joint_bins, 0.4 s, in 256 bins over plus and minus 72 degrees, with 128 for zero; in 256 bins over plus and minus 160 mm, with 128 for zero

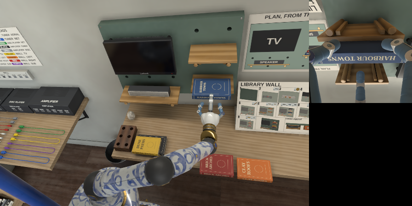R joints 91 55 43 94 -85 -50 -31, 550 -443 319, 100 -1 5, -2 85 52, 81, tips 0 -48 147, 43 25 147, -41 24 147. Torso joints 486. Base. Camera -224 -468 1186, 63 27 -73, 20 -96 -18

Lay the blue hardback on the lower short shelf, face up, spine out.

131 116 129 130 123 131 138 144 128 128 128 128 128 128 128 128 128 128 128 128 128
